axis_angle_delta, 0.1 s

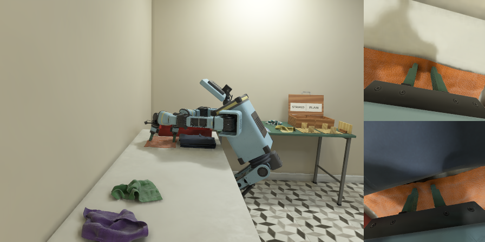R 561 91 15, 11 4 -99, -34 94 0, 32. L 752 157 16, 29 11 -95, 34 -94 -1, 33. Base. Camera -320 2059 597, 37 -91 -19, -92 -39 3

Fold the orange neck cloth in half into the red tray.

right position: 0.0 0.0 -0.5; gripper: 2.5
left position: -0.1 0.2 -0.5; rotation: 0.78 0.63 0.01 0.7; gripper: 2.5
base: 0.0 0.0 0.0
